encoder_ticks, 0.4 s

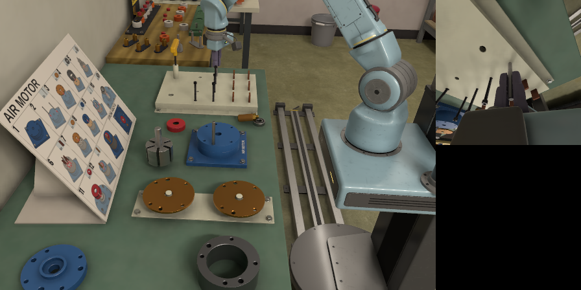R joints 40 38 13 95 -26 57 -8, 526 -279 48, -1 0 -100, -48 -88 0, 6. Torso joints 482. Base. Camera 447 932 574, 4 -81 -58, -100 -7 2
2500,2482,2198,3125,1751,2696,1954,6,482,0,0,2048

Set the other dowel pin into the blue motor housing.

2501,2472,2201,3122,1751,2708,1949,0,483,0,0,2048
